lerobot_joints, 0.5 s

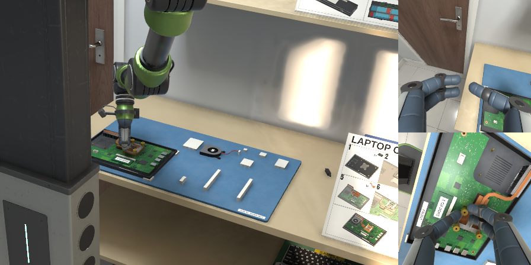R joints -41 30 45 7 -111 11, 442 110 904, 5 3 -100, 86 51 6, 11, tips 0 -15 145, 12 13 146, -12 14 146. L joints 42 -13 129 57 -96 58, 461 372 1151, 71 15 -68, 18 -98 -2, 12, tips 0 15 129, 12 -14 130, -12 -14 131. Torso joints 819. Base. Camera -997 -737 1854, 82 33 -47, 41 -91 7
{"right_j1.pos": -41.3, "right_j2.pos": 30.4, "right_j3.pos": 44.6, "right_j4.pos": 6.6, "right_j5.pos": -110.7, "right_j6.pos": 10.8, "right_grip.pos": 9, "right_thumb_x.pos": 0.0, "right_thumb_y.pos": -14.6, "right_thumb_z.pos": 145.5, "right_index_x.pos": 11.5, "right_index_y.pos": 13.1, "right_index_z.pos": 146.4, "right_middle_x.pos": -11.5, "right_middle_y.pos": 13.8, "right_middle_z.pos": 146.4, "left_j1.pos": 42.0, "left_j2.pos": -12.6, "left_j3.pos": 129.3, "left_j4.pos": 56.6, "left_j5.pos": -96.3, "left_j6.pos": 57.7, "left_grip.pos": 10, "left_thumb_x.pos": 0.0, "left_thumb_y.pos": 15.2, "left_thumb_z.pos": 129.3, "left_index_x.pos": 11.5, "left_index_y.pos": -14.4, "left_index_z.pos": 130.1, "left_middle_x.pos": -11.5, "left_middle_y.pos": -14.3, "left_middle_z.pos": 130.5, "t1.pos": 819.2, "forward.pos": 0.0, "left.pos": 0.0, "turn_left.pos": 0.0}

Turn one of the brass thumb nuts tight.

{"right_j1.pos": -47.9, "right_j2.pos": 24.5, "right_j3.pos": 54.2, "right_j4.pos": -30.2, "right_j5.pos": -99.8, "right_j6.pos": -55.6, "right_grip.pos": 9, "right_thumb_x.pos": 0.0, "right_thumb_y.pos": -14.3, "right_thumb_z.pos": 145.3, "right_index_x.pos": 11.5, "right_index_y.pos": 12.7, "right_index_z.pos": 146.4, "right_middle_x.pos": -11.5, "right_middle_y.pos": 13.9, "right_middle_z.pos": 146.4, "left_j1.pos": 41.9, "left_j2.pos": -12.6, "left_j3.pos": 129.3, "left_j4.pos": 56.6, "left_j5.pos": -96.3, "left_j6.pos": 57.8, "left_grip.pos": 10, "left_thumb_x.pos": 0.0, "left_thumb_y.pos": 14.5, "left_thumb_z.pos": 129.1, "left_index_x.pos": 11.5, "left_index_y.pos": -14.5, "left_index_z.pos": 130.1, "left_middle_x.pos": -11.5, "left_middle_y.pos": -13.7, "left_middle_z.pos": 130.4, "t1.pos": 819.2, "forward.pos": -0.1, "left.pos": -0.1, "turn_left.pos": 0.0}
